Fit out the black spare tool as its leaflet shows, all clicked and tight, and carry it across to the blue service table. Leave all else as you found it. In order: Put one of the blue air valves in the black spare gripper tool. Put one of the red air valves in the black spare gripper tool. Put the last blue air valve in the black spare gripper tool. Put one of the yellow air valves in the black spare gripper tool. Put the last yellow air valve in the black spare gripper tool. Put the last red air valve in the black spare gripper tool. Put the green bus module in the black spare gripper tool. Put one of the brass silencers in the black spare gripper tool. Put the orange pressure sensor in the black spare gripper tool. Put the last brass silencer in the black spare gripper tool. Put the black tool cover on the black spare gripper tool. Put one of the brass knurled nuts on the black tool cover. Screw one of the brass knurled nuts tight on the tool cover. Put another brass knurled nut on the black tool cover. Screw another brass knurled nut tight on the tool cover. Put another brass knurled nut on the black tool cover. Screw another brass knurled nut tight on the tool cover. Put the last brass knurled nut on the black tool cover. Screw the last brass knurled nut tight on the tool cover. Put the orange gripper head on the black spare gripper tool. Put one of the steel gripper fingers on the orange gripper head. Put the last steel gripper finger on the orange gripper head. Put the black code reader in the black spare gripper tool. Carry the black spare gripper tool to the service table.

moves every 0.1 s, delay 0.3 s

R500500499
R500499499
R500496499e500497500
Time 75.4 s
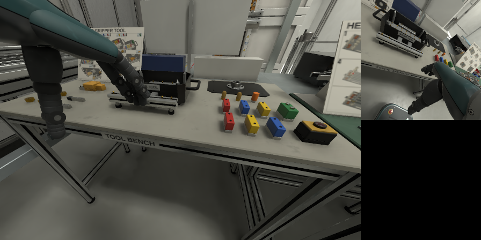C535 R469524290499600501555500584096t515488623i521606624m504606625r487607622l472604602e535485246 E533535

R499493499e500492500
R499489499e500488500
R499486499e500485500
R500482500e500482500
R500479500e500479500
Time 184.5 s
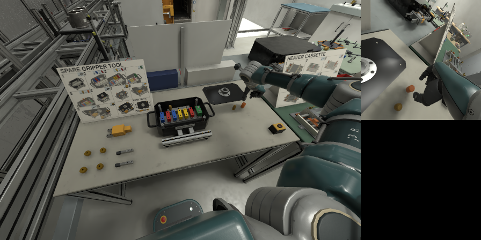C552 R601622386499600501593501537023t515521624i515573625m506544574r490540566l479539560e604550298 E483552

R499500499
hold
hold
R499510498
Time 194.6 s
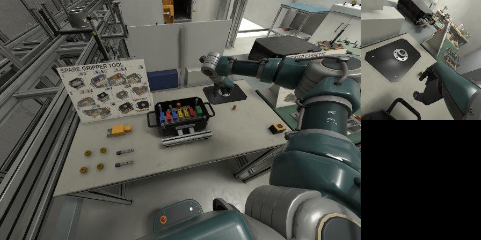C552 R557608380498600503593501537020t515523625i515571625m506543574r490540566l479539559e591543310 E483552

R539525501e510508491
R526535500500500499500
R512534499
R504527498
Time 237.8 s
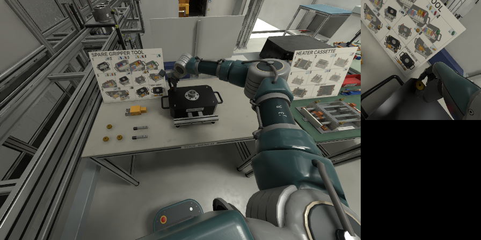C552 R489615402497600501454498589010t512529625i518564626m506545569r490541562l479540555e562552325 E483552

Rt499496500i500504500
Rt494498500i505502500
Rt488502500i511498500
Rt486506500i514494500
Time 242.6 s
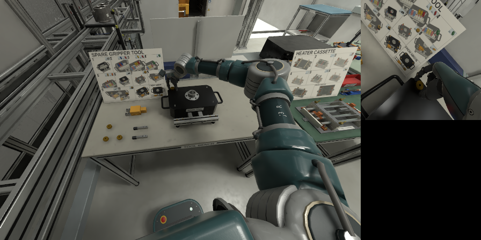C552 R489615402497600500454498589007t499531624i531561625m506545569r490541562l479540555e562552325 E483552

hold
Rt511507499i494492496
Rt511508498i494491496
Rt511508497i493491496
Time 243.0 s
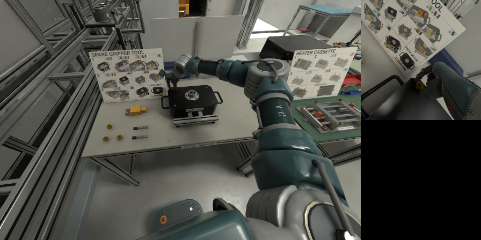C552 R489615402497600501454498589002t502534625i528559626m506545569r490541562l479540555e562552325 E483552

Rt511509497i493490496
Rt511511497i494489496
Rt510512496i496488496
Ri498488496
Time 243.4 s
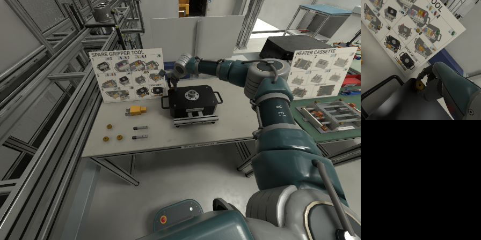C552 R489615402497600501454498589008t507531625i523562626m506545569r490541562l479540555e562552325 E483552

Rt503499499i498501499
Rt501496500i499504500
Rt500496500i500504500
Rt495497500i504502500
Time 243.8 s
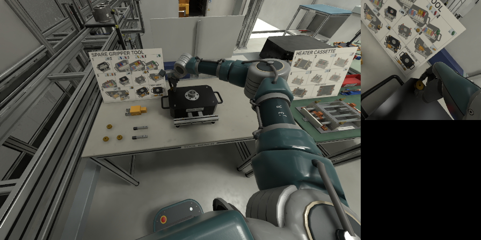C552 R489615402497600501454498589011t515529625i516564626m506545569r490541562l479540555e562552325 E483552

Rt489501500i510499500
Rt485505500i513495500
Rt488508500i512493500
Rt496509499i505492499
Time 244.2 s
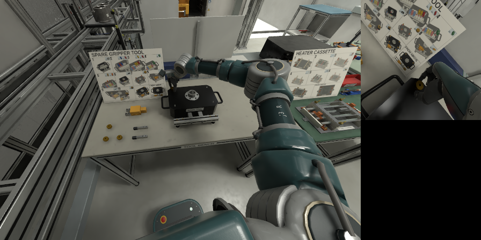C552 R489615402497600501454498589017t512524624i518568626m506545569r490541562l479540555e562552325 E483552

Rt504511499i497490498
Rt509512499i493488497
Rt511507500
Ri495491497
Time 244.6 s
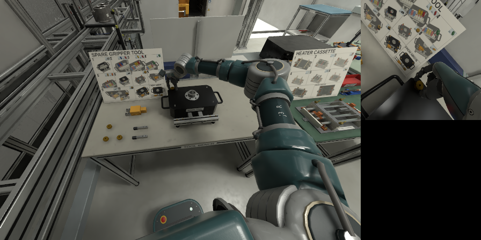C552 R489615402497600500454498589004t499533624i531560625m506545569r490541562l479540555e562552325 E483552

Rt511507499i495491497
Rt511507498i494491496
Rt511508498i493491496
Rt511509497i493490496
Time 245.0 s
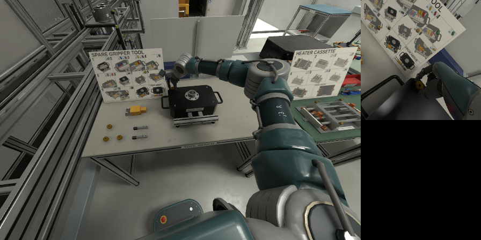C552 R489615402497600501454498589003t503534625i528559626m506545569r490541562l479540555e562552325 E483552

Rt511510497i494489496
Rt510512496i495488496
Rt509513496i497488496
Rt503500499i497500499
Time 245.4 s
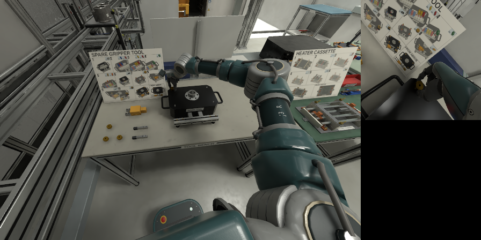C552 R489615402497600501454498589009t508530625i521563626m506545569r490541562l479540555e562552325 E483552

Rt501497500i499503500
Rt501495500i500504500
Rt498497500i502503500
Rt492499500i508501500
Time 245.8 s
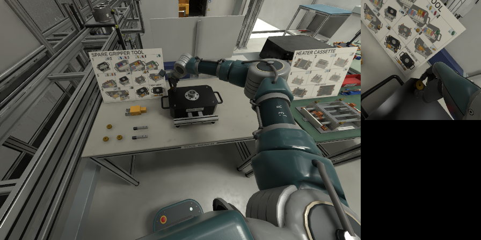C552 R489615402497600501454498589012t514528624i515565626m506545569r490541562l479540555e562552325 E483552

Rt487504500i513496500
Rt486507500i513493500
Rt492508499i508492499
Rt501510499i500491498
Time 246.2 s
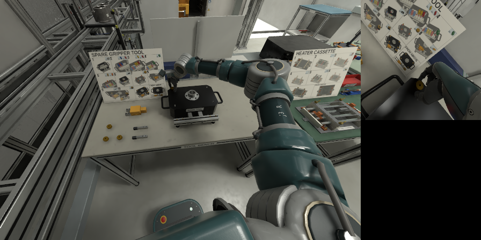C552 R489615402497600500454498589017t509525625i521568626m506545569r490541562l479540555e562552325 E483552

Rt508512499i494489497
Rt510512499i493488497
Rt510507500i494491498
Rt511507499
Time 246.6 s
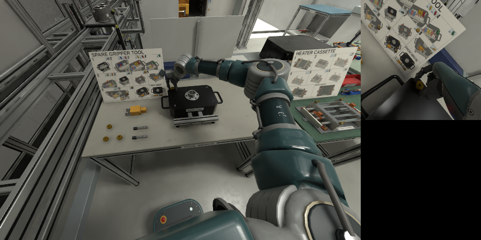C552 R489615402497600500454498589002t501534624i530559625m506545569r490541562l479540555e562552325 E483552

Rt511507498i494491496
Rt511508498i494491496
Rt511509497i493490495
Rt512510497i494490496
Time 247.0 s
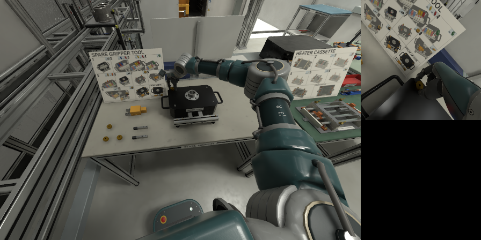C552 R489614402497600501454498589004t503533625i527560626m506545569r490541562l479540555e562552325 E483552

Ri495489496
Rt509512496i496488496
Rt508513496
R499500498t502498500i498502500
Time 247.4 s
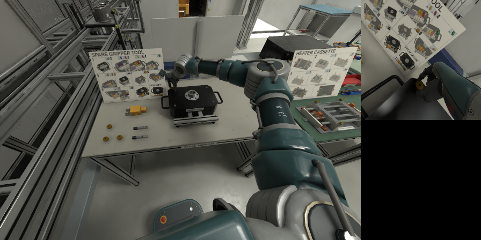C552 R489615402497600501454498589009t510529625i520563626m506545569r490541562l479540555e562552325 E483552

Rt500495500i499505500
Rt499496500i501504500
Rt494498500i505502500
Rt488502500i511498500
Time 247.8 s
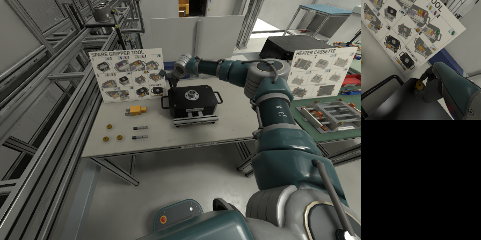C552 R489615402497600501454498589012t515527625i515565626m506545569r490541562l479540555e562552325 E483552

Rt486506500i514494500
Rt489508500i510492500
Rt497509499i503492499
Rt505511499i496489498
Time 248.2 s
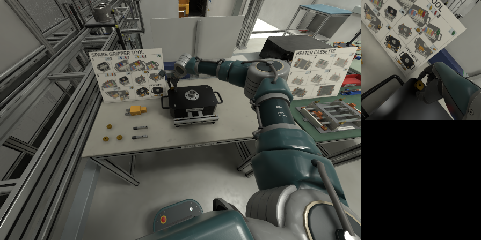C552 R489615402497600500454498589015t506525625i524567626m506545569r490541562l479540555e562552325 E483552

Rt510512498i493488496
Rt511507500i494490497
Ri495491497
Rt511507499i495491497
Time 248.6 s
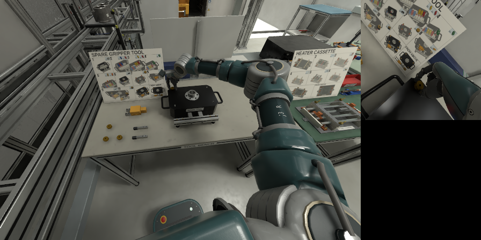C552 R489615402497600500454498589001t501535624i529558626m506545569r490541562l479540555e562552325 E483552

Rt511508498i494491496
Rt511508497i493491496
Rt512509497i494490496
Ri494489496
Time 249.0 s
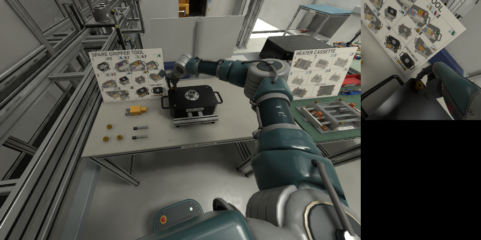C552 R489615402497600501454498589004t504533625i527560626m506545569r490541562l479540555e562552325 E483552

Rt510512496
Rt509513496i497488496
Rt503499499i498501499
Rt501497500i499504500
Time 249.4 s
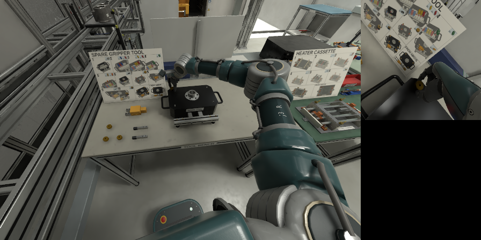C552 R489615402497600501454498589010t511529625i518563626m506545569r490541562l479540555e562552325 E483552

Rt500496500i500504500
Rt497497500i503503500
Rt491500500i509500500
Rt486504500i513495500
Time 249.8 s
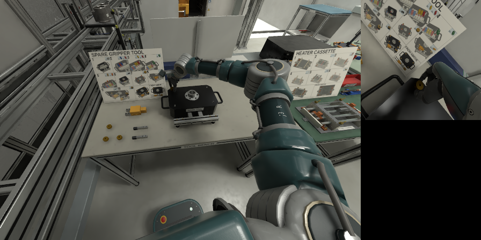C552 R489615402497600501454498589014t514527624i515567626m506545569r490541562l479540555e562552325 E483552

Rt486507500i512493500
Rt493508499i506492499
Rt503510499i499490498
Rt509512499i494488497
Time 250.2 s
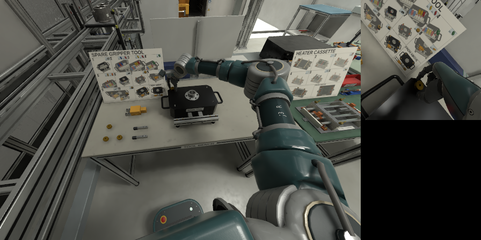C552 R489615402497600501454498589013t503527625i527565626m506545569r490541562l479540555e562552325 E483552

Rt510512499i493488497
Rt510507500i494491498
Rt511507499i494492497
Rt511507498
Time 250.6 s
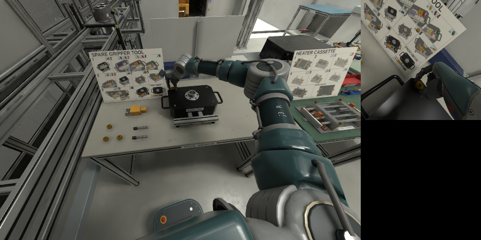C552 R488615402497600501454498589001t501535624i529558625m506545569r490541562l479540555e562552325 E483552

Rt512508498i494491496
Rt512509497i494490495
Rt512510497i494490496
Ri495489496
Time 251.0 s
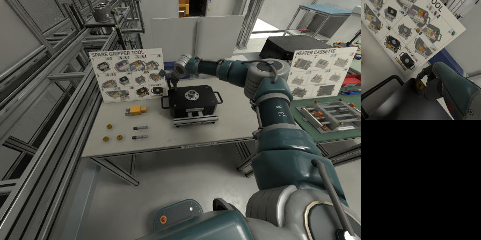C552 R488615402497600501454498589005t504532624i526561626m506545569r490541562l479540555e562552325 E483552

Rt509513496i496488496
hold
Rt502498500i498502500
Rt500495500i499505500
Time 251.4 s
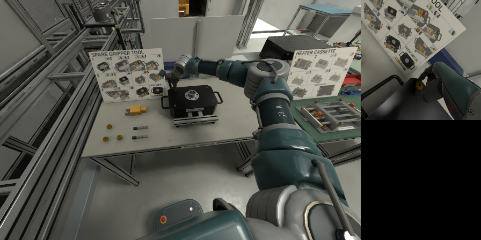C552 R489615402497600501454498589010t512529625i518564626m506545569r490541562l479540555e562552325 E483552

Rt498496500i502504500
Rt493498500i507502500
Rt487503500i512497500
Rt486507500i514493500
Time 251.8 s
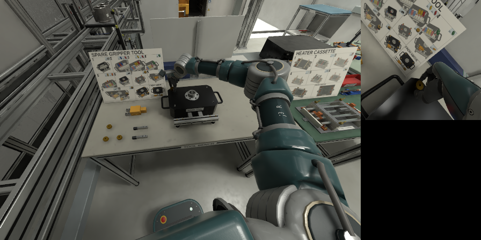C552 R489615402497600500454498589015t515526625i515567626m506545569r490541562l479540555e562552325 E483552

Rt491508499i509492499
Rt499509499i501491499
Rt507511499i495489498
Rt510512499i493488497
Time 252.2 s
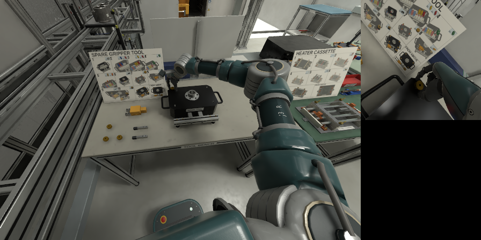C552 R489615402497600500454498589010t500529625i530564626m506545569r490541562l479540555e562552325 E483552

Rt511507500i494491497
hold
Rt511507498i494491496
Rt511508498i494491496
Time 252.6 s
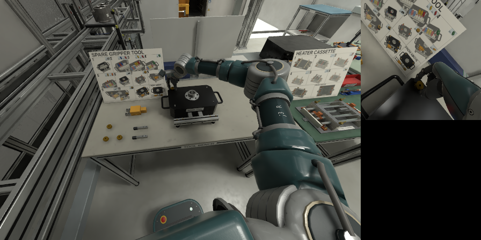C552 R488615402497600501454498589001t501535624i529558626m506545569r490541562l479540555e562552325 E483552

Rt511509497i493491496
Rt511510497i494490496
Rt511511496i495489496
Rt510512496i496488496
